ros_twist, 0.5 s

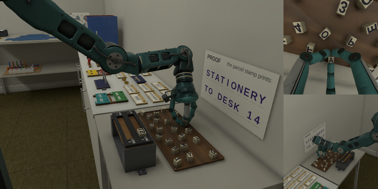R 592 -20 758, 0 0 -100, 19 98 0, 20, tips 0 -10 152, 9 5 152, -30 17 153. Base. Camera 236 -663 1173, 27 88 -39, 96 -29 0

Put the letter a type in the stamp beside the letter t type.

twist: {linear: {x: 0.000, y: 0.000, z: 0.000}, angular: {x: 0.00, y: 0.00, z: 0.00}}
gripper: {position: 0.013}
thumb: {thumb_x: 0.000, thumb_y: 0.003, thumb_z: 0.000}
index: {index_x: -0.003, index_y: -0.002, index_z: 0.000}
middle: {middle_x: 0.009, middle_y: -0.006, middle_z: 0.003}
cmd_vel: {linear: {x: 0.000, y: 0.000}, angular: {z: 0.000}}
